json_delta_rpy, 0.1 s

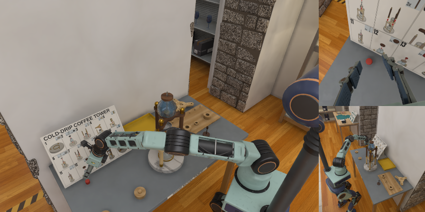R 756 306 854, 42 17 -89, 39 -92 1, 58. Base. Camera 62 721 1846, 42 -66 -62, -85 -53 -1

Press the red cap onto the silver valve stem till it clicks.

{"arm": {"position": {"x": 1.5, "y": 4.1, "z": -5.6}, "rotation": {"roll": 0.2, "pitch": -0.1, "yaw": 0.1}}}
